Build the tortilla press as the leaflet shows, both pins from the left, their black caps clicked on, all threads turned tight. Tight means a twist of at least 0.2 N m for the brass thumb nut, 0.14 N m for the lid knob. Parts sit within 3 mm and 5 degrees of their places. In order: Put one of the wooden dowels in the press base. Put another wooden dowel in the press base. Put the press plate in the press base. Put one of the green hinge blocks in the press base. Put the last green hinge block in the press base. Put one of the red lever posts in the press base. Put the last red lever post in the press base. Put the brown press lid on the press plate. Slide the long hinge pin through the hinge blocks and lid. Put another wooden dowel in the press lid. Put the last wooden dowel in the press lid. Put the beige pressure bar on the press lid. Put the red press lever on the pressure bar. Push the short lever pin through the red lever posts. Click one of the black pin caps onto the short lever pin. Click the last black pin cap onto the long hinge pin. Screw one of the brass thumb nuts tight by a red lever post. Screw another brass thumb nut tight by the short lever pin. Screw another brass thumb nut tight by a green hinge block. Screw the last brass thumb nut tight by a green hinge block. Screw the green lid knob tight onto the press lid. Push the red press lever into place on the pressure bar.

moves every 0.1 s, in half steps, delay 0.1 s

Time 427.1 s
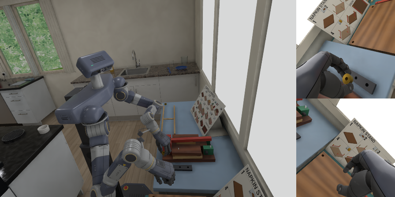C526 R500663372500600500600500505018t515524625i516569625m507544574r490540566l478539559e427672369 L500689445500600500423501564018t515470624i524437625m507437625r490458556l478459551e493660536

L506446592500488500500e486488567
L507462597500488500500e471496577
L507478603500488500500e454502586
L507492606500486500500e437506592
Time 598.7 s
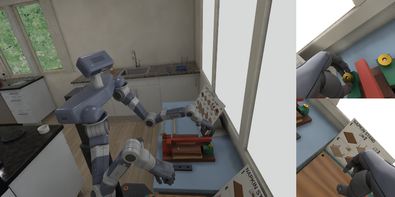C526 R500663372500600500600500505018t515524625i516569625m507544574r490540566l478539559e427672369 L578700483499600500402499478021t514470623i524433625m506434625r490460563l479460557e483671507

L500498497501394499500t501503501m500505500
L497498500501428499500t501498500i500500501m500502499
L496498502503478500500t501493499i500503500m500504498r500499499l501500499
L494498503501536501500t501489497i499505499m500506497r500500497l501500497
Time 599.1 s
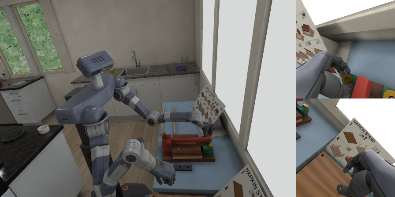C526 R500663372500600500600500505018t515524625i516569625m507544574r490540566l478539559e427672369 L579700483500600500426500433022t515471624i524433626m506435626r490460566l478461560e487663499

L496498504499584501500t500494498i500503499m500504498
L497498506499606501500t499497499i500501500r500500497l501500497
L497498506500608500500t499495499i500502499m500505498r500500497l501499497
L499498504499606499500t499494498i499503499
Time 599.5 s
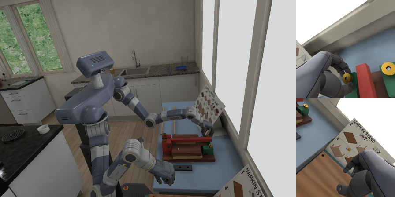C526 R500663372500600500600500505018t515524625i516569625m507544574r490540566l478539559e427672369 L578700483499600501401499488019t516469624i524434625m506435625r490460562l479461556e483671506

L497498503499606499500r500500498l500500498
L499496501499606499500t499497499i500501500m500502499r500499500l500501500
L500496503500606500500t500501500i500499500m500499500r500500501l500501501
L500496503499552499500t500501500i500498500
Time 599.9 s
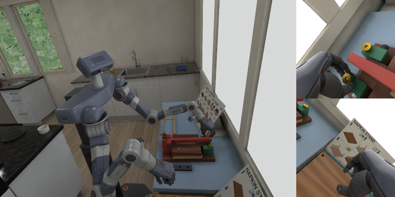C526 R500663372500600500600500505018t515524625i516569625m507544574r490540566l478539559e427672369 L578700484499600501428499570020t516470624i524434625m506435625r490460561l479461555e488667516

L497496503499466499500m500499500
L494500500500412500500
L494500497500396500500
L497498497500392500500i500501500
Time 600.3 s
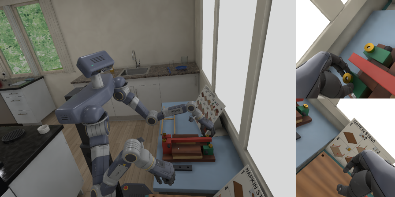C526 R500663372500600500600500505018t515524625i516569625m507544574r490540566l478539559e427672369 L578700484499600500408499539022t516471624i523433625m506434625r490460561l479461555e485671514

L500498500500392500500
L499500501501390499500t499498501i500503501r500500505l500500504
L499500501501388499500
L499496501501406499500t499503500i500502500
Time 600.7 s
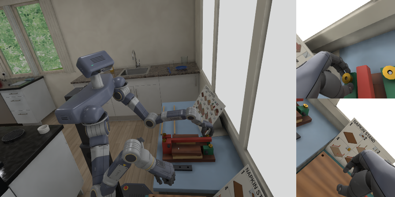C526 R500663372500600500600500505018t515524625i516569625m507544574r490540566l478539559e427672369 L578700483499600500408499461022t515470624i524434626m506433625r490460564l479461557e483670505

L499496501501448499500t501498499m500502499r500499501
L497498503503500500500t501493498i500503499m500504499r500499498l501499498
L496498504501558501500t501490497i499504498m500506498r500500497
L496498504500596500500t500492498r500500497l501499497
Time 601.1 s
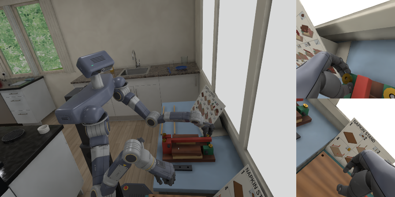C526 R500663372500600500600500505018t515524625i516569625m507544574r490540566l478539559e427672369 L578700483500600500419500441019t516469624i524435625m506434625r490459565l479461558e487664499

L497498506499606499500t499492498r500500497
L497498506500608500500r500500497l500500498
L499498504500608500500i500504499r500500497l500500498
L499496504499606499500t499495499i500503500m500504499
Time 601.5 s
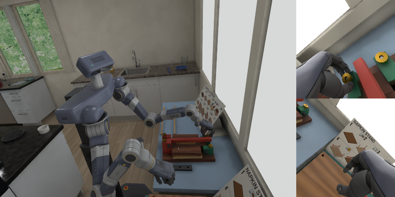C526 R500663372500600500600500505018t515524625i516569625m507544574r490540566l478539559e427672369 L578700483499600501403499525018t517468624i523435625m506435625r490460561l479460555e483672511

L499496504499606499500t500499500i500501500m500501500r500500501l500500501
L500496503499594499500t500501500i500499500m500499500
L500496503497520500500
L499498501497438500500
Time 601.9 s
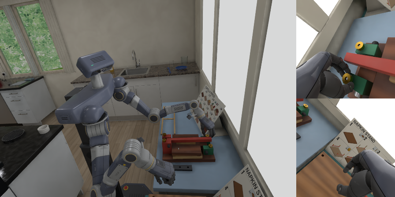C526 R500663372500600500600500505018t515524625i516569625m507544574r490540566l478539559e427672369 L578699484500600501433499574021t518470624i524435625m506434625r490460562l479460556e489667516

L496500499500402500500
L496498499500394500500
L497498500500394500500m500501500
L500500500500394500500t498501500i500499500m501500500r500500504l500501504
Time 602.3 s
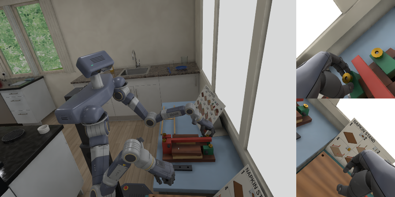C526 R499663372500600500600500505018t515524625i516569625m507544574r490540566l478539559e427672369 L578699483499600500400499502021t517470624i524433625m506433625r490460562l479460556e482672509

L500500500500392500500t499497500i500501500m500502500l500501503
L499498501501390499500t499493499i499503500m500504499r500499500l501500500
L497496500501420499500t501489497i499505499m500505498r500500497
Ll501499497
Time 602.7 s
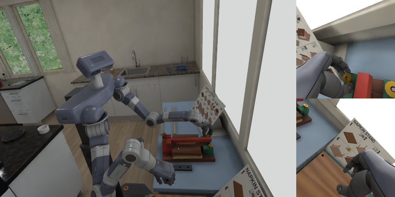C526 R500663372500600500600500505018t515524625i516569625m507544574r490540566l478539559e427672369 L578700483500600500424500435019t514468624i523434625m506435625r490459563l479461557e487664499

L499498501501526501500t503490497i500505498m500505498r500500497l500500498
L499498504499578501500i500505499r500500497l500500498
L499498504499604501500l500500498
L497498503500608500500t502491498m500503499r500500497l500499498
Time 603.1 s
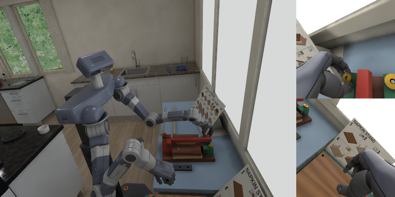C526 R500663372500600500600500506018t515524625i516569625m507544574r490540566l478539559e427672369 L578700483499600500403499474018t516468624i524434625m506436624r491460560l479460555e483670505

L499498501499606499500t501492498m500502500l500499498
L499498501499606499500t500494499i499504499r499499498l500499498
L499498501500606500500t500497499i500502500m500501500l500500499
L497498500500608500500t500499500i500499500m500500499r500500501l500501501
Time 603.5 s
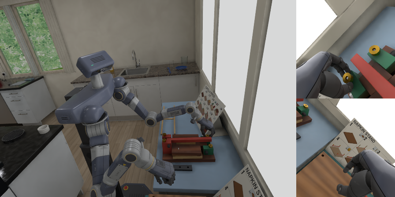C526 R500663372500600500600500505018t515524625i516569625m507544574r490540566l478539559e427672369 L578700484499600501414499551019t515469624i524434625m506436625r490459558l478459552e485670514

L497496500499568499500t500501500i500498500m500498500
L497498500499484499500
L494498500500420500500m500499500
L493498499500396500500i500501500m500501500
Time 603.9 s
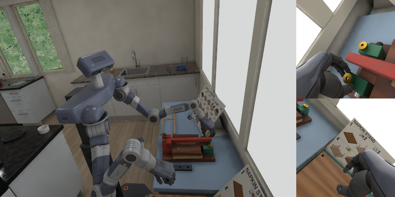C526 R500663372500600500600500505018t515524625i516569625m507544574r490540566l478539559e427672369 L578700484499600501420499559022t515470624i524432625m506434625r490459559l478460553e488668516

L496498499499392499500
L499500499501392499500
L499500501501390499500t500496500i500504500m500501500r500500507l501501506
L499498501501388499500i500501500m500499500
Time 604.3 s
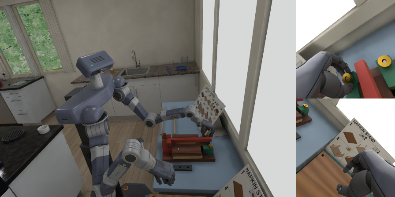C526 R500663372500600500600500505018t515524625i516569625m507544574r490540566l478539559e427672369 L578700483499600500401499485022t515470624i524433625m506433625r490459559l478460554e482672508

L499498501501398499500t500498500m500501500
L499496501501438499500t501495498i499502499m500505498r499500500l500499500
L497496503501490499500t502491497i499505499m500507498r500500497l500500497
L497498503500548500500t502492497m500505498l501500497
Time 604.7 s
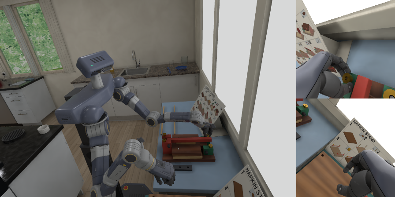C526 R500663372500600500600500505018t515524625i516569625m507544574r490540566l478539559e427672369 L578700483500600500424500435019t515468624i524434625m507434625r490460564l479461558e487663499

L496498504500590500500t501495498i499504499m500503499r500500497l501499497
L496498504500606500500r500500497l501499497e476544557
L497498503500608500500t499494499
L497498503499608499500t498493498i499505498m500503499r500500497l500500498
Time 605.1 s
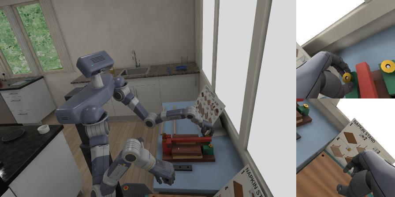C526 R500663372500600500600500505018t515524625i516569625m507544574r490540566l478539559e427672369 L578700483499600501400499491019t517468624i523434625m506434625r490460561l479460555e482671507

L497496503499606499500t499494499i500504499
L497498503500606500500t500498499i500501500m500501500r499500500
L500496503500604500500t500501500i500498501m500499500r500500502l500500501
L500496506499572499500
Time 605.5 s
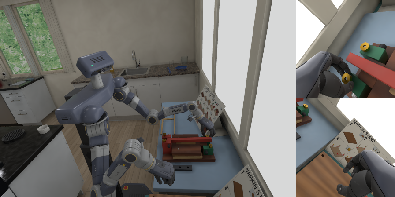C526 R500663372500600500600500505018t515524625i516569625m507544574r490540566l478539559e427672369 L578700483500600501424499565019t519468624i523434625m506434625r490460559l479460553e486670515

L500496506499530499500t497501500
hold
hold
hold
Li500501500
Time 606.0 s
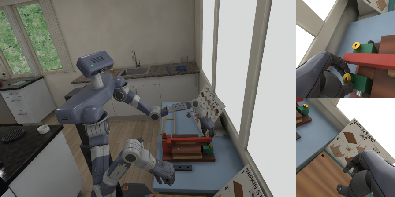C526 R500663372500600500600500505018t515524625i516569625m507544574r490540566l478539559e427672369 L578699484500600501441500580022t517470624i523433626m506433625r491460561l479460554e491665518

L499500501499484501500
L497502500500442500500t500499500
L496502499500408500500t500499499m500501500
L496500499500396500500t500498499
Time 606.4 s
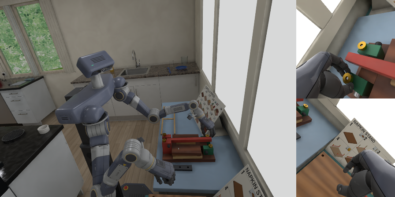C526 R500663372500600500600500505018t515524625i516569625m507544574r490540566l478539559e427672369 L578700484500600501420499561022t516470624i523433626m506433625r491460561l479460554e488668517

L499498499500394500500
L499500499501394499500t500499500
L499500499501392499500i500500499
L500498500500390500500
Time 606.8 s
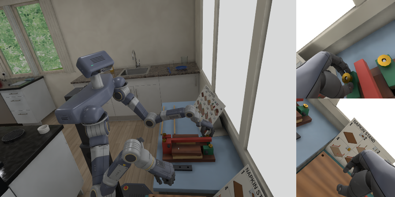C526 R500663372500600500600500505018t515524625i516569625m507544574r490540566l478539559e427672369 L578700483499600500401499486022t516470623i523433626m506433625r491460561l479460554e482672509

L499498501500396500500t499503501i500506500m500504500r500500505l500501505
L497496500503434500500i500504500m500501500
L496496502503476500500i500502500
Lt501488497i499505498m500507497r499500500l500499500
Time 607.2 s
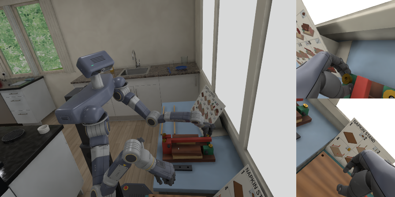C526 R500663372500600500600500505018t515524625i516569625m507544574r490540566l478539559e427672369 L579700483500600500426500433023t515472624i524436626m506433626r491460565l479461559e488663499

Lt502474491i498511496m499513495r499500497l501499498
L496498502t504466484i498517493m499517492r500500497l501499497
Lt503468486r500500497
Lt504469486i497517494m500518493r500500497l501500498
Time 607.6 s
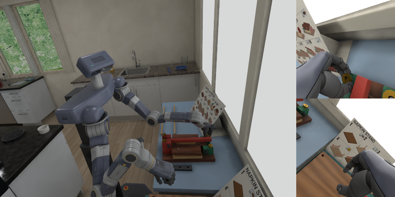C526 R500663372500600500600500505018t515524625i516569625m507544574r490540566l478539559e427672369 L578700483500600500426500432015t515467623i525437625m506435625r490460563l479460556e488663499

Lm500518492l500500498
Lr500500497l500500498
Ll500500498
Lr500499497l500499498
hold
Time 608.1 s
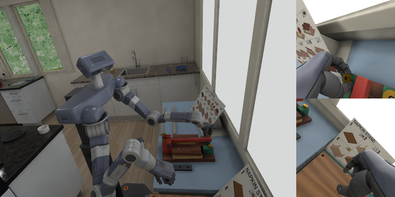C526 R500663372500600500600500505018t515524625i516569625m507544574r490540566l478539559e427672369 L578700483500600501426500432016t515467624i524437625m507435625r490460559l479460554e488663499

hold
Lr500499498l500499498
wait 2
L496496504500534500500r499498499
L496496504500564500500
L496496504499548499500
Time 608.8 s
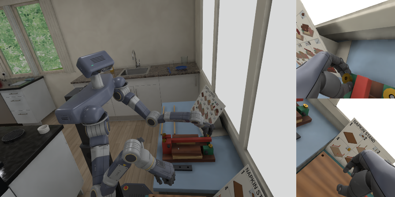C526 R500663372500600500600500505018t515524625i516569625m507544574r490540566l478539559e427672369 L578700483500600501420500440016t517467624i524437625m507436625r490458556l478458551e486665500

Lt500468485m499516492
hold
hold
L497496500500536500500t498469485i497518493m499515493
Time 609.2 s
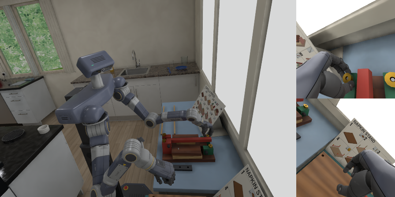C526 R500663372500600500600500505018t515524625i516569625m507544574r490540566l478539559e427672369 L578700483500600500409500458015t520467624i524436625m506437624r489457556l478458551e484669504

L496496502500564500500
L497496503500548500500t497469486
hold
L499496501499504499500t494470486
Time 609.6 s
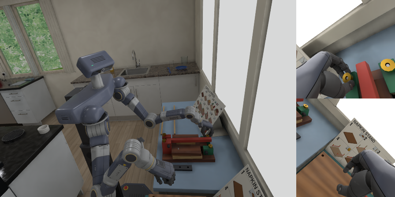C526 R500663372500600500600500505018t515524625i516569625m507544574r490540566l478539559e427672369 L578700483500600500401500488014t521466623i523436625m504438624r489457556l478458551e482672508

hold
hold
L496496502500524500500
L497496500500544500500t493470486
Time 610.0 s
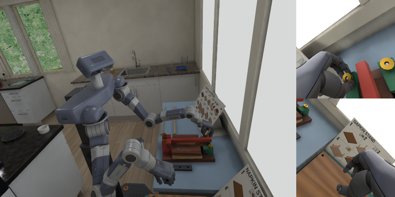C526 R500663372500600500600500505018t515524625i516569625m507544574r490540566l478539559e427672369 L578700483500600500401500488014t521466623i523436625m504438624r489457556l478458551e482672508

L497496500500534500500
Lt491470486
hold
hold
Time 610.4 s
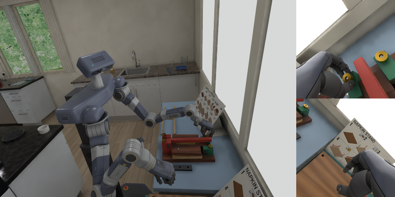C526 R500663372500600500600500505018t515524625i516569625m507544574r490540566l478539559e427672369 L578700483500600500400500509014t521466623i523436625m504438625r489457556l478458551e481673510

hold
Lt490470486
L496496504
Lt489470485
hold
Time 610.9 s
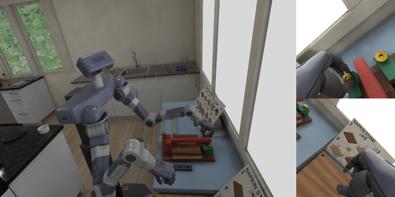C526 R500663372500600500600500505018t515524625i516569625m507544574r490540566l478539559e427672369 L578700483500600500400500509015t520466623i523436625m504437625r489457556l478458551e481673510

hold
L497496503500518500500t489470486
L496496502500534500500
L497496503500526500500
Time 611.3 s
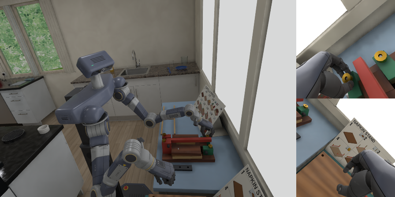C526 R500663372500600500600500505018t515524625i516569625m507544574r490540566l478539559e427672369 L578700483500600500401500514015t519466623i523436625m504437625r489457556l478458551e482673511

hold
hold
L497496506500516500500
L497496506499526499500
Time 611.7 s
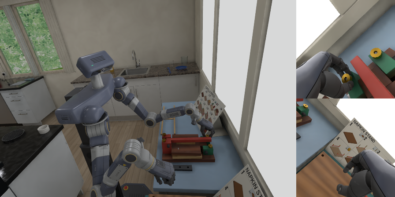C526 R500663372500600500600500505018t515524625i516569625m507544574r490540566l478539559e427672369 L578700483500600501403500524014t518466624i523437625m504437625r489457556l478458551e482673512

L497496506499520499500
hold
hold
Lt490471485i498515494m502517492
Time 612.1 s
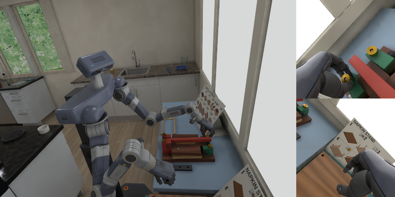C526 R500663372500600500600500505018t515524625i516569625m507544574r490540566l478539559e427672369 L577700483500600500407500536014t518466624i523438625m504436625r489457556l478458551e482673513

Li498512495
Lt495484494i499507498m501511496
Lt499498499i499500500m499502499
Lt500501500i500498500m497500500
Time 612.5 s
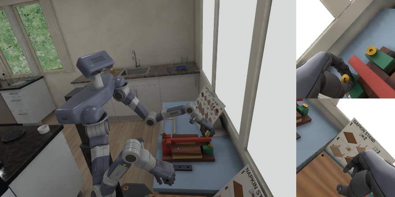C526 R500663372500600500600500505018t515524625i516569625m507544574r490540566l478539559e427672369 L577700483500600500407500536014t517467624i523440624m506435625r489457556l478458551e482673513

Lt499502500i500497500m498498500
Lt499502500i500497500m499498500
hold
L497500503500480500500t499501500
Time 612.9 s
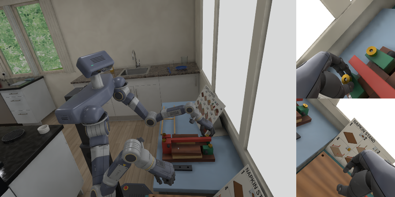C526 R500663372500600500600500505018t515524625i516569625m507544574r490540566l478539559e427672369 L577699483500600500407500536020t518469624i523436625m504433625r489457556l478458551e483673513

L497500503500438503500m500502500
L497500500500404503500
L497498500500392500500
L497498500501404499500t498497501i500498501m502500500r501503511l501503509
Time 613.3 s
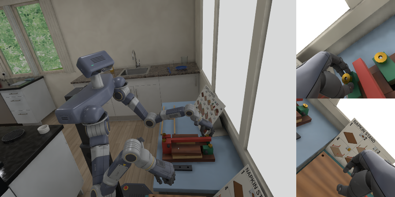C526 R500663372500600500600500505018t515524625i516569625m507544574r490540566l478539559e427672369 L577700483499600500401499486021t517470624i523435625m504432626r489457556l478458551e482671506

L497498500501446499500
L497498503501482499500m502501499
Lt499495500
Lt500490497i500505499m500506498r500500499
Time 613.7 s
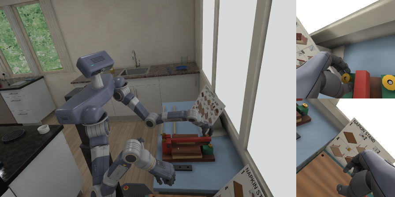C526 R500663372500600500600500505018t515524625i516569625m507544574r490540566l478539559e427672369 L578699483500600500412500453021t515468625i523433626m506432626r490460566l479461559e484668503

Lt502477491i499512497m499512496r500500497l500499498
Lt504466483i498518494m499519492l501500497
Lr500500497l501500497
Lt502475489i498513496m500515494r500500497l501499497
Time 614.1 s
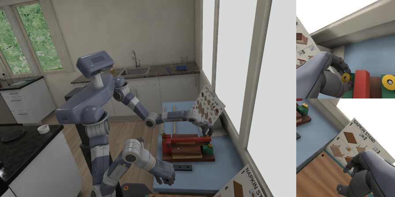C526 R500663372500600500600500505018t515524625i516569625m507544574r490540566l478539559e427672369 L577700483500600501412500453015t516464624i524436625m506433625r491460564l479461557e484668502

Lt501477491i498511497l501500497
Li498510497r499500497l500500498
Lt501477490r499500497l500500498
L497498503
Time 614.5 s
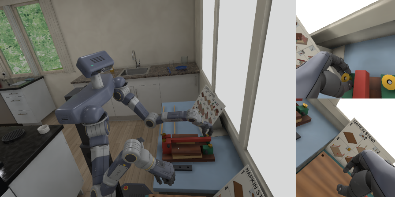C526 R500663372500600500600500505018t515524625i516569625m507544574r490540566l478539559e427672369 L578699483500600501412501453015t517464624i524437625m506433625r490460560l479461554e484668502

Lr500499497l500499498
hold
L497500503
Lt500477490r500499499l500499499
hold
L497500503499500501500
Lr500499499l500499499
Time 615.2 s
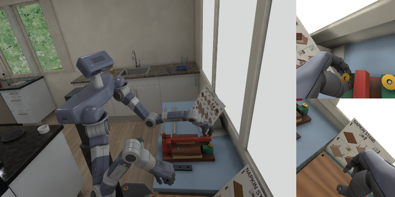C526 R500663372500600500600500505018t515524625i516569625m507544574r490540566l478539559e427672369 L577700483500600501412501453015t516464624i524437625m506433625r490459557l478459551e484668503

L499500501500502500500
L497500506500524500500
L497500511500554500500
L497498511500550500500t500474489i497511496m500516494r499499500
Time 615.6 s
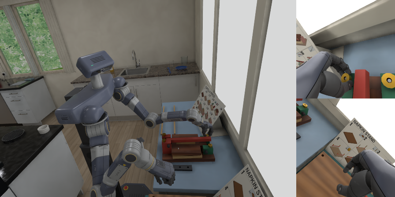C526 R500663372500600500600500505018t515524625i516569625m507544574r490540566l478539559e427672369 L577700483500600501406500465014t518464624i524437625m505433625r490458556l478458551e482671505

L497498509499524499500t497471486i497513495m500516494
Lt495468484i497516494m500517493
hold
Lt494468484
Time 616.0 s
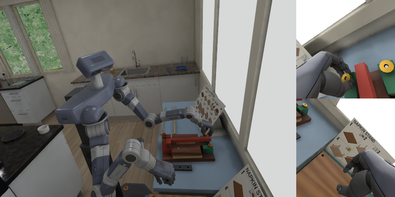C526 R500663372500600500600500505018t515524625i516569625m507544574r490540566l478539559e427672369 L577700484500600500402500481013t522463624i524437625m504435625r490457556l478458551e481672507

L500498506500520500500
L499498507500546500500
L499498507500542500500t492468484
hold
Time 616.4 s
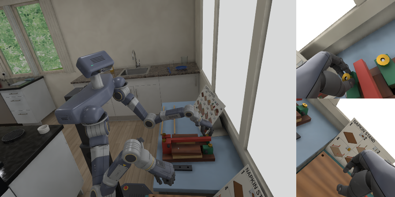C526 R500663372500600500600500505018t515524625i516569625m507544574r490540566l478539559e427672369 L577700484500600500400500501011t525462623i524436625m504437625r489457556l478458551e481673509

Lt487470484i498517494m502515493
hold
Lt485470484
L499490501
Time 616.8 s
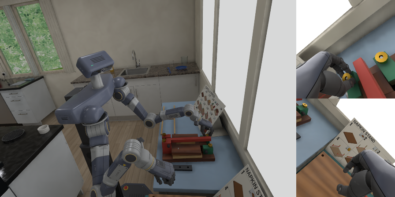C526 R500663372500600500600500505018t515524625i516569625m507544574r490540566l478539559e427672369 L577700485500600500400500504011t525462623i525437625m504437625r489457556l478458551e481673510

L499480501
L499468501
L499458501t489471485i497514495m501515493
R493496502 L499456501t495488496i498507498m501507497
